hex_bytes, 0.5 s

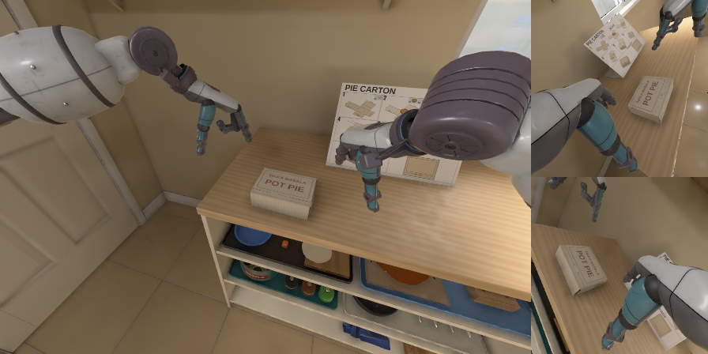R 199 285 353, 16 98 15, -23 -12 97, 85, tips 21 -14 152, 21 128 153, 9 55 93. L -110 276 500, 2 100 -7, -85 -2 -52, 85, tips 22 13 152, 21 -129 153, 8 -55 93. Base. Head 25 38. Camera 452, 0 62 78, 100 0 0

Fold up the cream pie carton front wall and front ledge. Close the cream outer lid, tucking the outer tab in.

done
